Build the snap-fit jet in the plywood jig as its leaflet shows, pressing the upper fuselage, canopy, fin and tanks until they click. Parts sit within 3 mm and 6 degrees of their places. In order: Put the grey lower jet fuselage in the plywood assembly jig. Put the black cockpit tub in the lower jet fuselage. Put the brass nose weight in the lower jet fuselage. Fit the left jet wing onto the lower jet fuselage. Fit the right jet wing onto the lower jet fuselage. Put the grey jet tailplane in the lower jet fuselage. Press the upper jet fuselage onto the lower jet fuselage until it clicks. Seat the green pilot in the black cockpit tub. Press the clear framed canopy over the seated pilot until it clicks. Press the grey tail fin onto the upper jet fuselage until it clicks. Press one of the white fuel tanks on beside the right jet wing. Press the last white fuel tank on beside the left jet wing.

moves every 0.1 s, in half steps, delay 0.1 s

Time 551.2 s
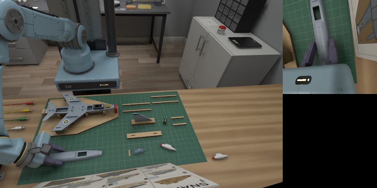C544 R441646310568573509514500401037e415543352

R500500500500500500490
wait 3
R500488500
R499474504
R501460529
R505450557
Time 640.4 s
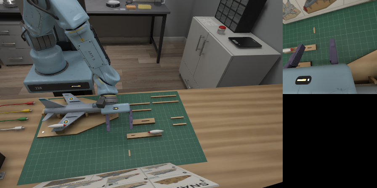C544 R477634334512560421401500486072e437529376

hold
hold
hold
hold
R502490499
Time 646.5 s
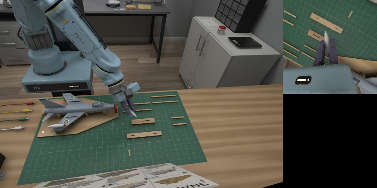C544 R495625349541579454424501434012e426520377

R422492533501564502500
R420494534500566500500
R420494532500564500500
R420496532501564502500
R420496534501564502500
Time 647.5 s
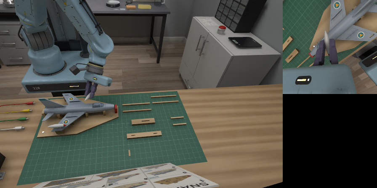C544 R451622369471579446412499547012e427511392

R424504539502568499500
R430506537502566499500e483502480
R432508536500566500500
R436514537500568500500
R446520534502562499500
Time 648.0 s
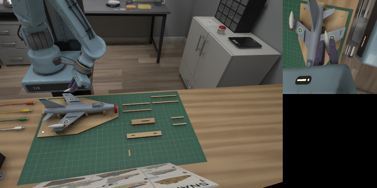C544 R431623379444579473456500590012e423510389

R459528523502548499500
R473534515502532499500
R488530508500516500500
R497520503
R500508500
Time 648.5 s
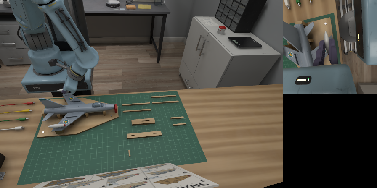C544 R422631384439579492487499599012e422515381

hold
hold
hold
hold
hold
R502500499
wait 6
R500502500
R500504500
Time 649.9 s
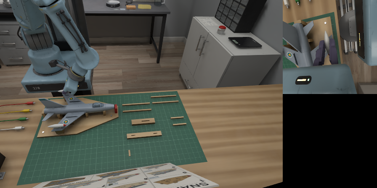C544 R422631384439579492486499599012e423516381

R498506501499502498500
R496508501
R496508501
R500506500
R500506500
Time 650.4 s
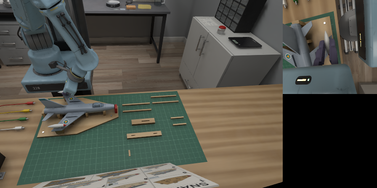C544 R422633384439579493487500599012e424517380

R500506500
R500506500
R500506500
R500506500
hold
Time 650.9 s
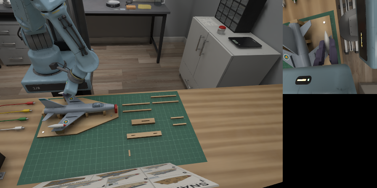C544 R422634384439579492487500599012e425518379

R500500500
hold
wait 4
R502504499
R503508501
R503510501
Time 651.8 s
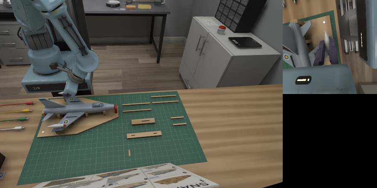C544 R422634384439579492487500599012e425518379

R502512499
R500514500
hold
R500510500
R500508500
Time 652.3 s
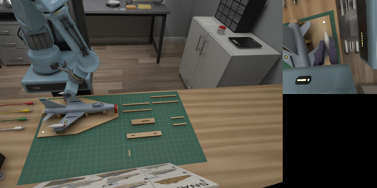C544 R422635384439579492487500599012e426519379

R500504500
R500502500
R500500500
hold
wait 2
R502500499500500500510
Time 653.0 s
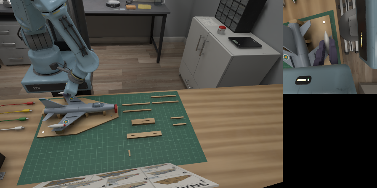C544 R422635384439579492487500599012e425518379

R502500499500500500508
hold
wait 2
R499500503
hold
hold
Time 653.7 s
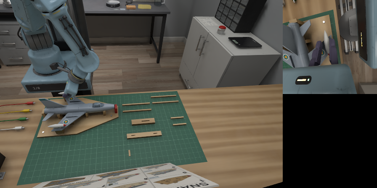C544 R422635385439579493487500599021e425518379

hold
hold
hold
R498502501
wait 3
R500488500
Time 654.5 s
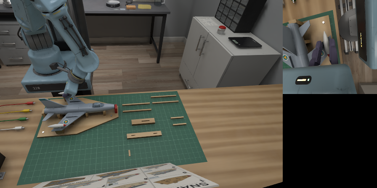C544 R422635385439579492487500599021e425518379

R503474501500500500540
R509448501500500500540
R521426502500500500540
R530410503500500500540
R537406505500500500530
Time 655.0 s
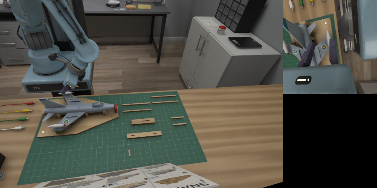C544 R426619385439579492487500599056e417507390

R537422505
R535440504
R521462502
R508480499
R502492499
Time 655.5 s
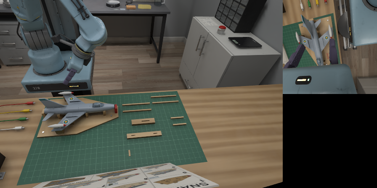C544 R433605386440579492487500599072e413502399

hold
hold
hold
hold
hold
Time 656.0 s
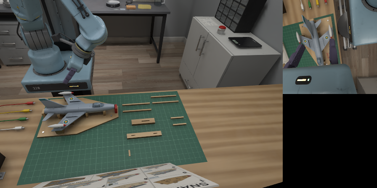C544 R433605386440579493487500599072e412502400

hold
hold
hold
hold
hold
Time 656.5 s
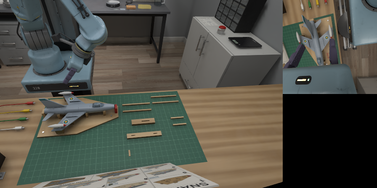C544 R433605386440579493487500599072e412502400

done
